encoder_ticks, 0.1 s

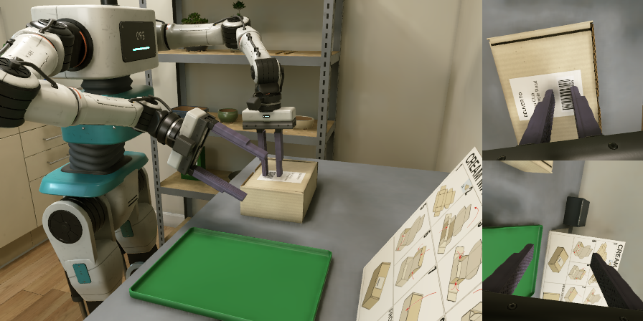R joints 70 69 -104 139 -8 -76 10, 489 -276 166, 90 -10 -43, 42 -5 90, 92. L joints 94 1 -110 72 97 -71 -27, 504 -35 88, 8 -1 -100, -99 11 -8, 27. Torso joints 409. Base. Camera 626 -1027 454, -19 93 -32, 98 20 -1
2842,2834,864,3635,1963,1178,2166,92,3123,2060,798,2864,3149,1245,1740,27,409,0,0,2048

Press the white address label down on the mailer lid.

2840,2833,864,3632,1959,1179,2170,126,3116,2064,794,2868,3143,1256,1743,27,408,0,0,2048
